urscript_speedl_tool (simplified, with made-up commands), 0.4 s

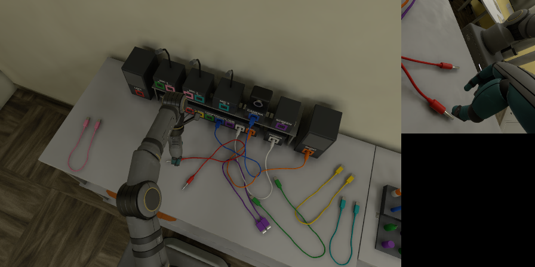R -97 933 346, -15 99 -1, 5 0 -100, 19, tips 12 17 104, 13 62 105, 5 37 62. Base. Camera 1000, -1 91 42, 100 1 0

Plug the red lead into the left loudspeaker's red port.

speedl(in_tool([0.004, 0.001, -0.001, 0.00, 0.00, 0.00]), a=5)
rq_move(191)
set_thumb([0.000, 0.000, 0.000])
set_index([0.000, 0.000, 0.000])
set_middle([0.000, 0.000, 0.000])
set_base([0.000, 0.019, 0.000])
